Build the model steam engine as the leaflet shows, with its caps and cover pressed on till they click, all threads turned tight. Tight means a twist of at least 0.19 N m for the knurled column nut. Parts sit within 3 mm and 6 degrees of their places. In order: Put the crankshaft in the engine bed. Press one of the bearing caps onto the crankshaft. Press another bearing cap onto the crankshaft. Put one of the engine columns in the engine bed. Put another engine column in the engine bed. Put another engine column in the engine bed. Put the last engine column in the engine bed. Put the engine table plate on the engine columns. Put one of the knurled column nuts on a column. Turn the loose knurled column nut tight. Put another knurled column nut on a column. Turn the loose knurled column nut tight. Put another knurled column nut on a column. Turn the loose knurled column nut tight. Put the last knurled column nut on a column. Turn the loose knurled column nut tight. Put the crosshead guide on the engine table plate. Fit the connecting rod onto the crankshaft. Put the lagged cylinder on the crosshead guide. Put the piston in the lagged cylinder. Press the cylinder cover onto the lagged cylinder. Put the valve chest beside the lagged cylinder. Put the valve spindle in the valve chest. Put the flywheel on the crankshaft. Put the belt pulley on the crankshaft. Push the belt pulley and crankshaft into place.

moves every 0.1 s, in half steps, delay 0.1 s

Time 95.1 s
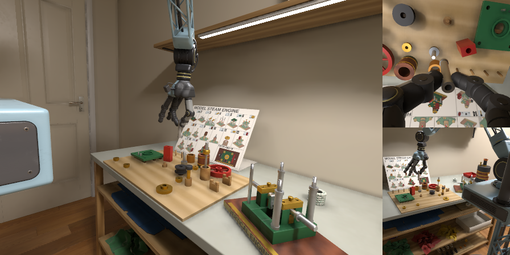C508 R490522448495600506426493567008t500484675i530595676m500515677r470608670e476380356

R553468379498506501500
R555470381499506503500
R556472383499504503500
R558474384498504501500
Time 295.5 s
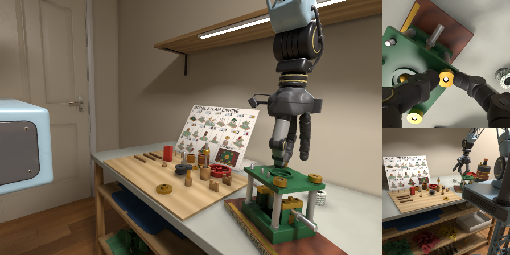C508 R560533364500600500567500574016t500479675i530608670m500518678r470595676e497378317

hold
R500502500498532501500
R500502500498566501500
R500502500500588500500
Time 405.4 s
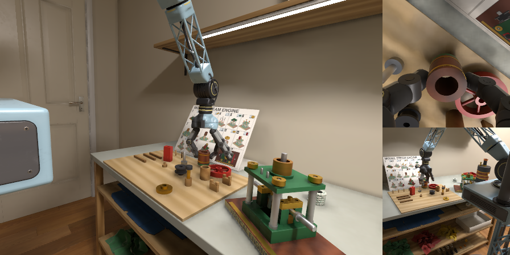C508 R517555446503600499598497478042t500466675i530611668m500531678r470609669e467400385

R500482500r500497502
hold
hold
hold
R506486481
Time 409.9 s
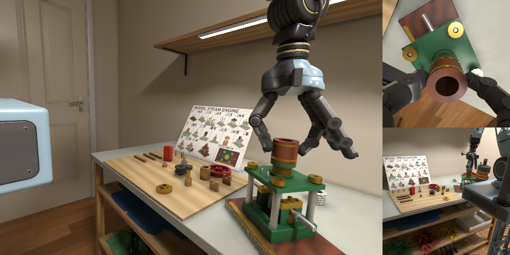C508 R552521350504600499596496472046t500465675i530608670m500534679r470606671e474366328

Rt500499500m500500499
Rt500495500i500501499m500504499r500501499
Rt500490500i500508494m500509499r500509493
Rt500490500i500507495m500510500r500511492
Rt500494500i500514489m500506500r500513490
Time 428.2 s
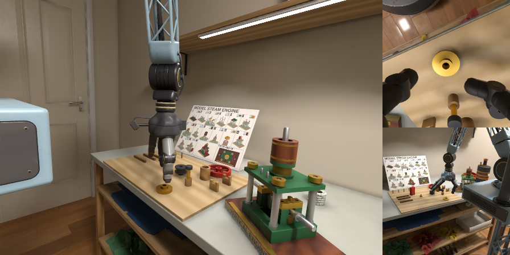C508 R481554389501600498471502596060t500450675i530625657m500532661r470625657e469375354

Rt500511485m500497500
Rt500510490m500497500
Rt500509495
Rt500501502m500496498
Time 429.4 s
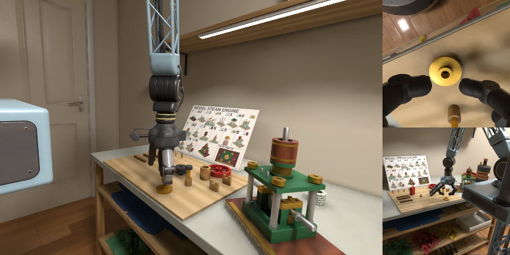C508 R481562389501600498471502596034t500470658i530625657m500527660r470624657e471381361

R500518500
R500506500
hold
hold
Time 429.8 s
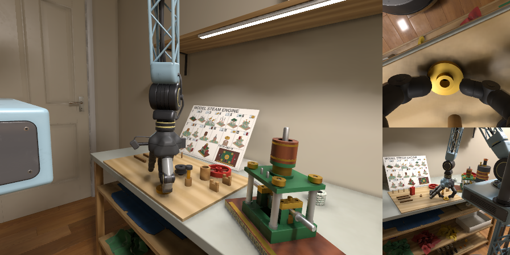C508 R481567389501600498471502596034t500470658i530625657m500527660r470624657e472384366

R500502500t500501500m500499500
R499504498t500505500m500496500
Rm500495500
R500502500t500504500m500495500
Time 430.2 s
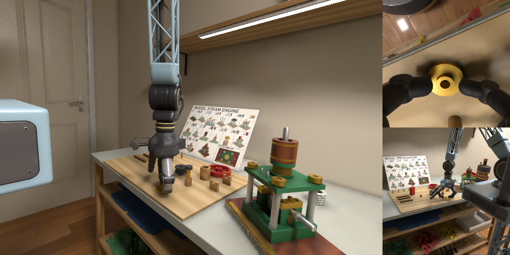C508 R481567389501600498471502596030t500472658i530625657m500525660r470624657e472385366

Rt500503500m500495500
Rt500503500m500495500
Rt500503500m500495500
Rt500504500m500495500
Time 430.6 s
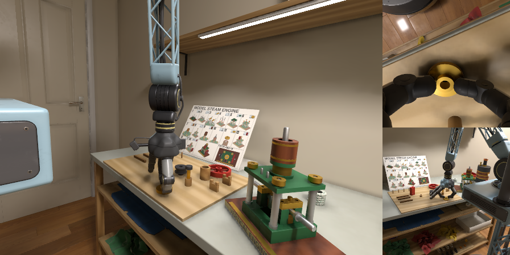C508 R481568389501600498471502596020t500476658i530625657m500519660r470624657e472385366

Rt500501500m500501500
Rt500506496i500497503m500489494r500497503
Rt500513492i500493506m500478486r500494505
Rt500518489i500493506m500471480r500493506
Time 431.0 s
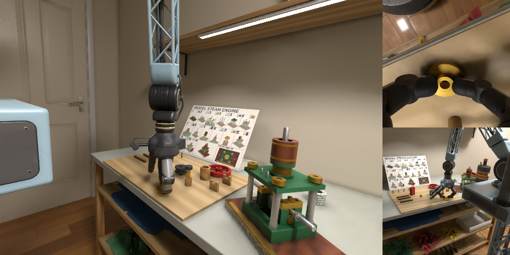C508 R481567389501600498471502596016t500478657i530624658m500517659r470623658e472385366

Rt500517490i500492506m500472481r500492506
Rt500519489i500492506m500470480r500492506
R500496500i500492506m500469480r500492506
R500492500i500492505r500492505
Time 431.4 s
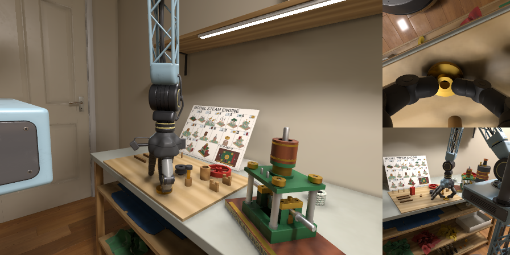C508 R481567389501600498471502596015t500478657i530614666m500516660r470614666e472385366

R502484499i500492505r500492505
R499476498i500492505m500470478r500492505
R499474498i500492505r500492505
R500476500r500492504
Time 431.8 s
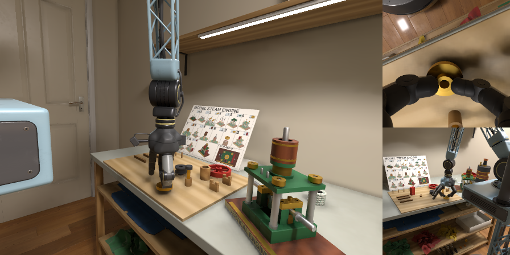C508 R481564388501600499471502596015t500478658i530604672m500516660r470604672e471383364

hold
hold
Rr500497501
R500498500
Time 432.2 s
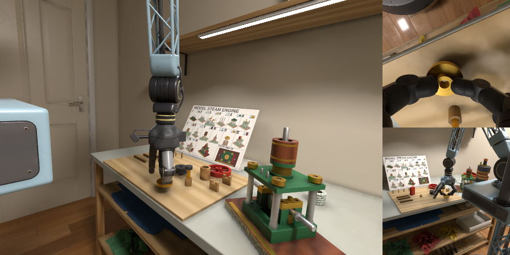C508 R481562389501600499471502596015t500478658i530600675m500516660r470597675e471380361

R501494497
R514480493500498500500
R532462489500496500500
R552440479500494500500e510462426
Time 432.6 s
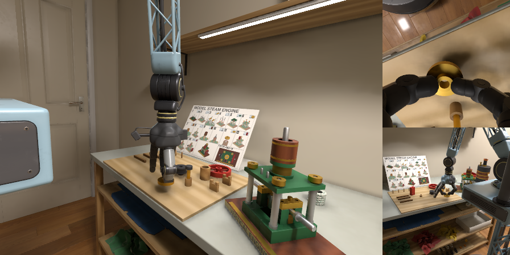C508 R483559388501600498470502595015t500478658i530599675m500516660r470595676e471379359

R565422473e496454417
R575412465501498502500e482450413
R580408461501498502500
R581408459500500500500
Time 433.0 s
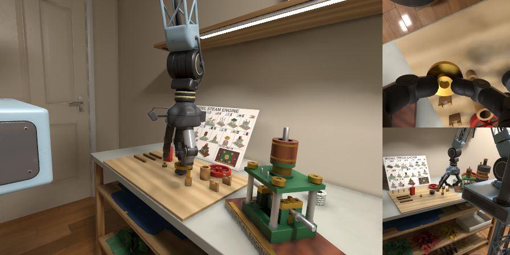C508 R498542381501600499467501594015t500478658i530599675m500516660r470595676e471370342

R582408456500502500500
R583410452500504500500
R584414449500506500500
R586416448500506500500
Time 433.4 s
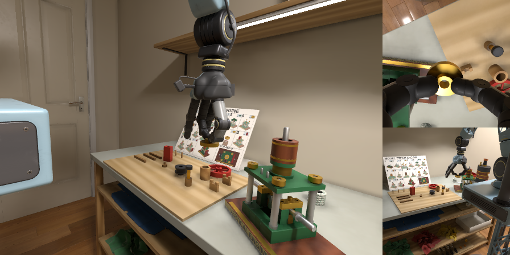C508 R515523372500600500468500595015t500478658i530599675m500516660r470595676e466362323

R586420448499506498500
R589424445
R593430444
R594446448500500500500
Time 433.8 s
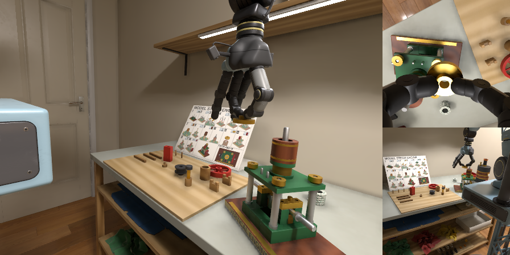C508 R534506360501600500471500596015t500478658i530599675m500516660r470595676e462358313

R587464452
R566488466500506500500
R543510478500512500500
R522530490
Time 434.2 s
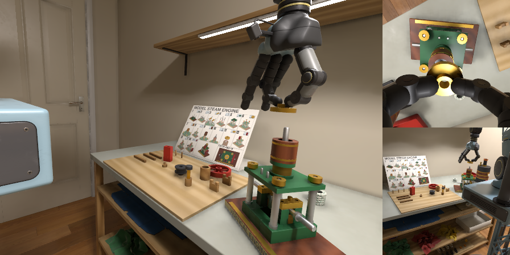C508 R551500351500600501474499597015t500478658i530599675m500516660r470595676e467360310

R506536498
R498524501
hold
hold
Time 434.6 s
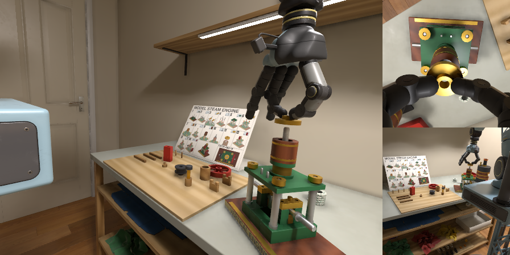C508 R552506350500600500476500597015t500478658i530599675m500516660r470595676e472362311

hold
R502504499
R503510501501500502500
R503512501
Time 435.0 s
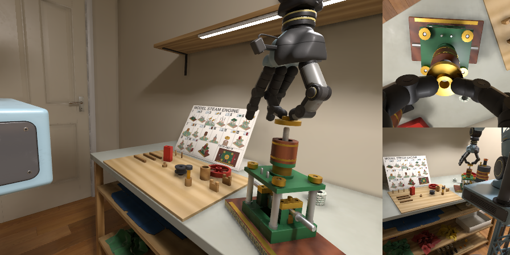C508 R552506350500600500476500597015t500478658i530599675m500516660r470595676e472362311

R500508500
R497504499
R500504500
hold
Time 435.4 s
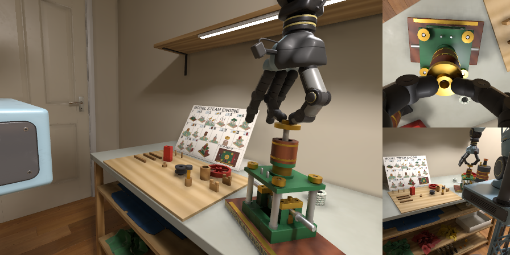C508 R552508350500600501476499597015t500478658i530599675m500516660r470595676e474363311

R500502500
hold
hold
R500514500
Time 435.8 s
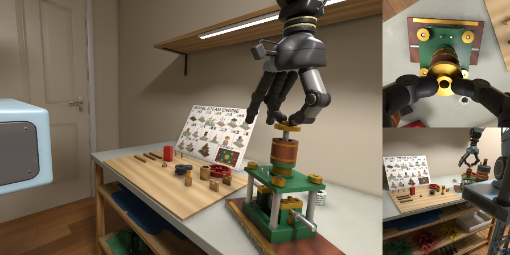C508 R552509350500600501476499597015t500478658i530599675m500516660r470595676e474363311

R500528500
R500528500
R500520500499500498500
R497514499
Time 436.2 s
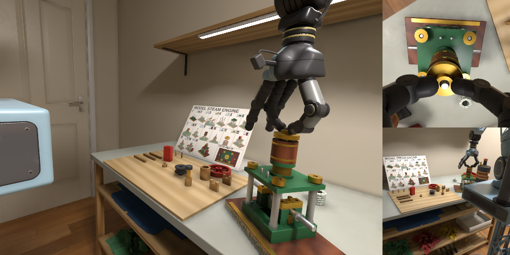C508 R553514351500600501476499597015t500478658i530599675m500516660r470595676e477364312

R497516499
R500520500
R500524500
R498526501
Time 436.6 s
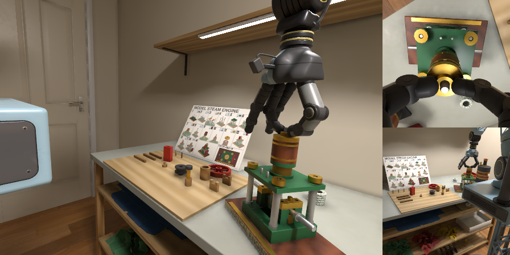C508 R552515350501600500476500597015t500478657i530599675m500517660r470595676e478365313

R498528501
R498528501
hold
R498520501
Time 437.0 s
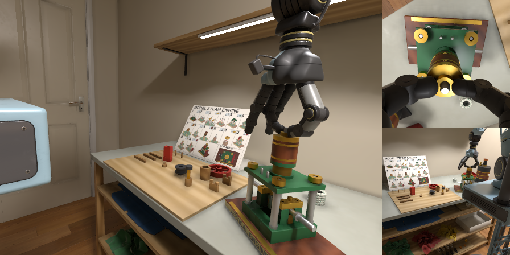C508 R552515350501600500476500597016t500478655i530599675m500517658r470595676e478365313

R498512501
R500504500
R500498500
R498494501
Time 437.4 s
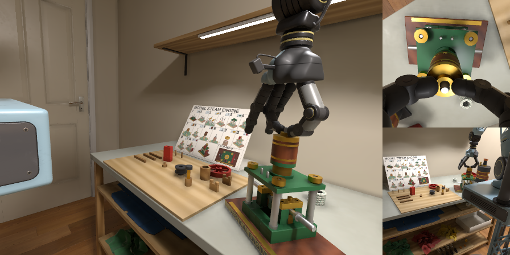C508 R552515350501600500476500597015t500478656i530599675m500517659r470595676e478365313

R498492501
hold
hold
hold
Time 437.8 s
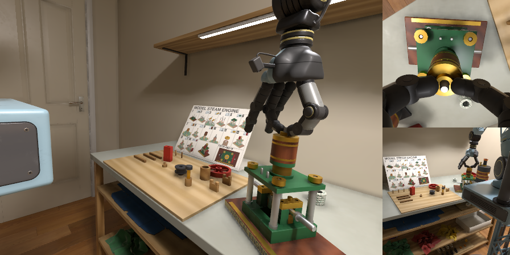C508 R552515350500600500476500597015t500478658i530599675m500516660r470595676e477365313

hold
Rt500514492m500477486
Rt500504498m500493497
Rt500499500m500501500
hold
Rt500499500m500502500
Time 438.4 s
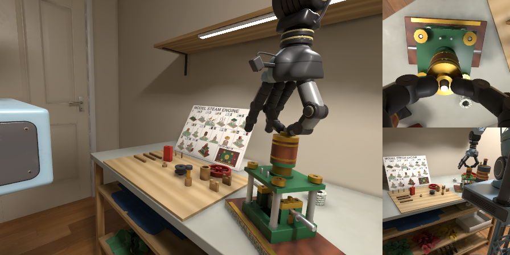C508 R552514351500600500476500597015t500478658i530599675m500516661r470595676e477365313

Rt500498500i500502499m500502500r500502499
Rt500496500i500513492m500506500r500515492
Rt500495500i500514491m500507499r500517491
Rt500497500i500514491r500516490
